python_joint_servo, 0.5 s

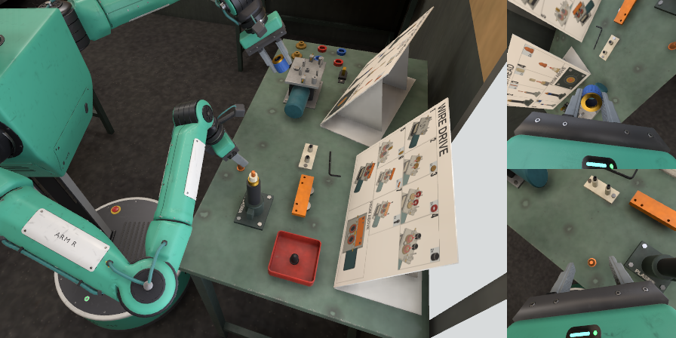R joints 65 25 -72 116 -132 89 52, 553 1 75, 42 22 -88, 48 -87 1, 66. L joints 94 41 -78 104 -109 85 155, 674 174 250, 52 -7 -85, -86 -9 -51, 35. Torso joints 606. Camera 622 -596 762, -2 62 -78, 100 2 -2
right.servo_j([1.136, 0.432, -1.251, 2.019, -2.298, 1.560, 0.915])
right.gripper.move(0.066)
left.servo_j([1.639, 0.720, -1.359, 1.809, -1.910, 1.487, 2.709])
left.gripper.move(0.035)
torso.move(0.606)

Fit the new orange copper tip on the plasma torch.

right.servo_j([1.131, 0.423, -1.254, 2.006, -2.307, 1.539, 0.904])
left.gripper.move(0.025)
